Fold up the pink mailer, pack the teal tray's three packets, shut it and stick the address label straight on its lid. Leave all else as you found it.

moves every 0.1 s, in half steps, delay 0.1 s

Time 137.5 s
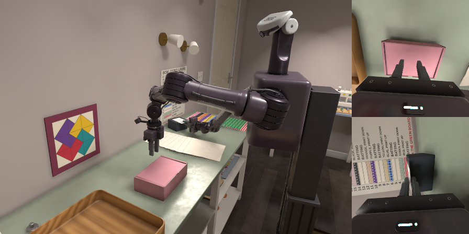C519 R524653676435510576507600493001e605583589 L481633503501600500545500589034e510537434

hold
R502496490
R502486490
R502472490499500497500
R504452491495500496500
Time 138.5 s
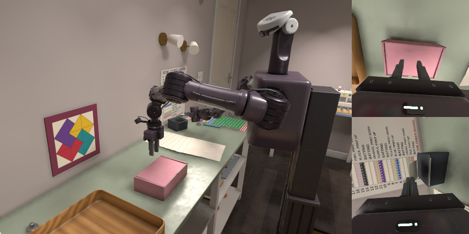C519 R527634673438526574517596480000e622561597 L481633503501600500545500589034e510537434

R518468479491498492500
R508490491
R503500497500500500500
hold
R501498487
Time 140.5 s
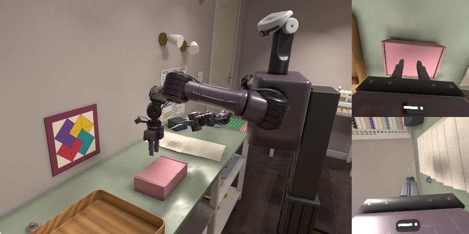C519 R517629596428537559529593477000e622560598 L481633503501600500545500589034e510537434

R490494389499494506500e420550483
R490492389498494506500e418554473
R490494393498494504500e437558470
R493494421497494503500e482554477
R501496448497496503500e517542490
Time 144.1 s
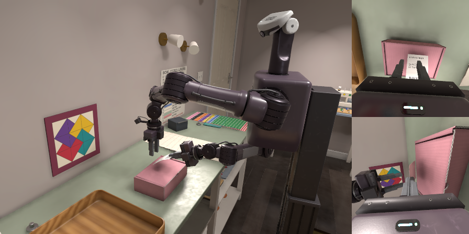C519 R501635501418538543534593483000e619624510 L481633503501600500545500589034e510537435

R489548506503500508500 L519522521
R498550504 L523528527
R511542496 L521530522
R515536491 L518546508
R514530489 L513562495
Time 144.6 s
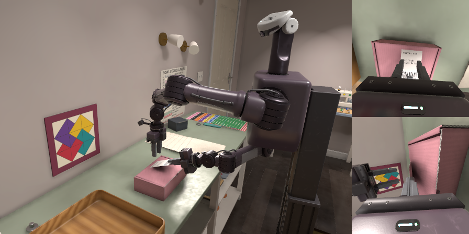C519 R500645502417535543530594484000e620625512 L484638509501600499545500589034e511541441

R508518491 L507566490
R502508494502498501516 L504558491
L505544493
R503500499500500500500 L505530493
L506518492
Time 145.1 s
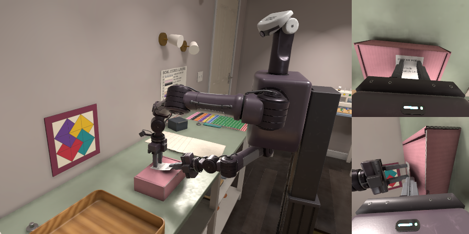C519 R501649501416534543530594485000e622625513 L485653509501600499545500589034e512550444

L504518491500500500500
hold
R505500493
R518494488
R530488482 L506514492
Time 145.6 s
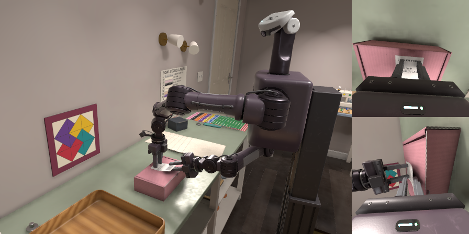C519 R502649500416534543530594484016e621625512 L485653510500600500545500589034e512550444

R536488478 L508500491
R534486487500498500540e516498498 L515486487
R535476515501488498540 L536482477
R537468546500476496540 L556490467
R535470565500470496540 L546516474500500500500
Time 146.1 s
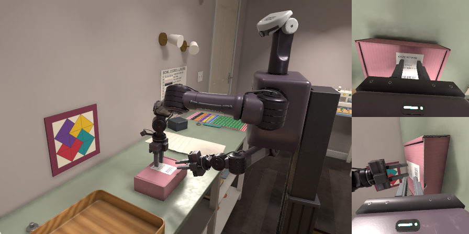C519 R510644499415535540532594485016e630624515 L488651508501600500545500589034e511548441

R528476571500468496540 L523536488
R523482573498468495540 L507530494
R523484573498470495530 L502514494
R523486573500470496500 L503498493
R521488566500472496500 L512482488
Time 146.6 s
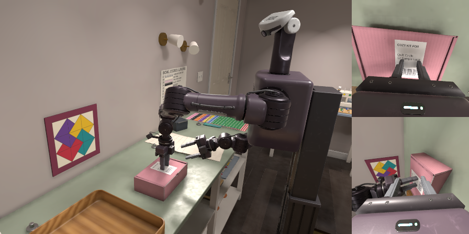C519 R518638517409540515539592493056e645615553 L494654505500600500545500589034e510549438

R516492538500482496500 L534478478
L554490467
L543518471
L522538484
L507532494500500500500
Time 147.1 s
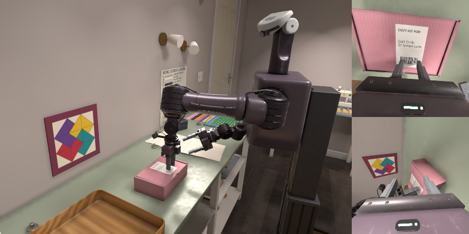C519 R521635529410543501543590500070e649600572 L502652501500600500545500589034e508548432

L503512499
L503490497
L500462496501500498540
L492436483500500500540e502462501
L486430468500500500540
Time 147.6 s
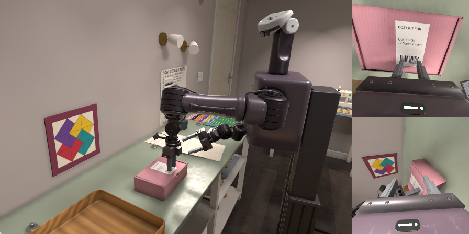C519 R520636530410543501543590499070e649600572 L502650501500600500545499589034e508548431

L471448446500500500540
L458470432500500500531
L449482426
L449482426
L453482427
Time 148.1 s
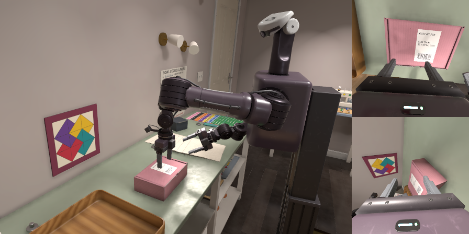C519 R521635530410543501543590500070e649600572 L493638487500600501545499589080e508538416

L458482432
L476490455498500499500
L493498482
hold
hold
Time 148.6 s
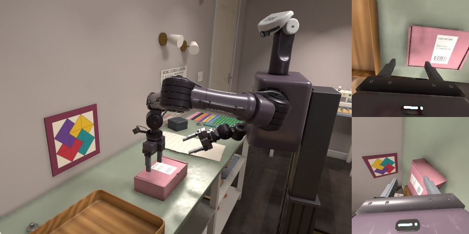C519 R521635529410543501543590500070e649600572 L484634474500600501546499589080e509536405

hold
hold
L502500494
R504502491 L498500495
R504502491 L496500494
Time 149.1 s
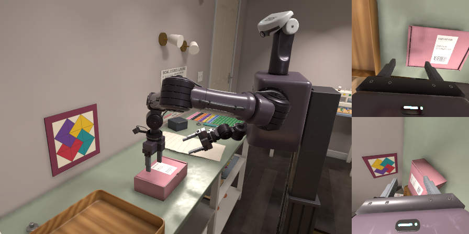C519 R521635530410543501543590500070e649600572 L484634474500600500546500589080e509536405

hold
hold
hold
hold
hold
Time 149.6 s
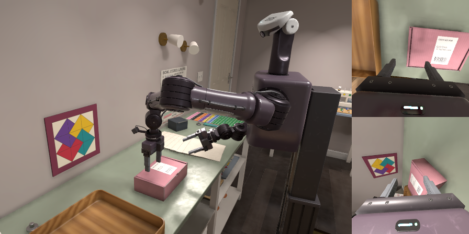C519 R521635529410543501543590500070e649600572 L483634474500600500546500589080e509536405

hold
hold
hold
hold
hold
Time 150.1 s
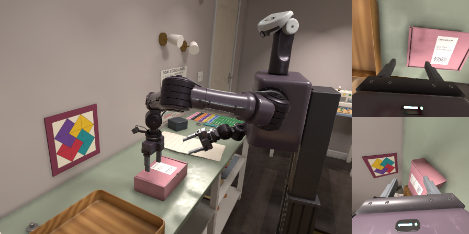C519 R521635529410543501543590500070e649600572 L483634474500600500546500589080e509536405

done
